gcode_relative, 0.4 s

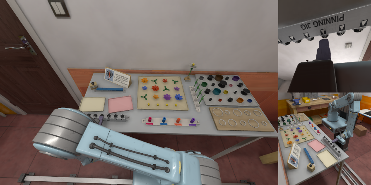R 343 410 60, 99 -1 -17, 1 100 1, 0. Base. Camera 16 186 698, 63 1 -77, 2 -100 0

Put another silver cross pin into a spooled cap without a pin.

G91 G1 X20.8 Y2.6 Z32.4 A6.3 B6.9 C-6.4 S9.0
